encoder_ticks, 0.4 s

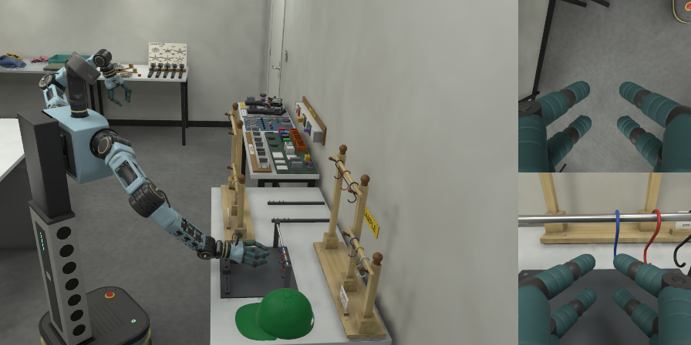R joints -31 72 -14 74 117 43 69, 404 -709 75, 78 -60 -17, -61 -79 -1, 15, tips 19 -16 131, 19 16 131, -19 16 131, -19 -16 131. L joints 145 75 -101 124 113 -101 39, 373 268 453, 34 -8 -94, -92 21 -34, 25, tips 18 21 131, 19 -21 131, -19 -21 131, -19 20 131. Torso joints 702. Base. Camera -606 -1681 1060, 64 65 -42, 73 -69 5
1692,2864,1891,2895,3376,2533,2831,15,19,-16,131,19,16,131,-19,16,131,-19,-16,131,3693,2903,904,3455,3338,900,2491,25,18,21,131,19,-21,131,-19,-21,131,-19,20,131,702,0,0,2048

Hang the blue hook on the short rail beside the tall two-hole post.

2000,2754,1785,2618,3114,2373,2982,16,19,-17,131,19,16,131,-19,16,131,-19,-17,131,3693,2903,905,3455,3338,899,2492,26,18,20,131,19,-21,131,-19,-21,131,-19,20,131,702,0,0,2048
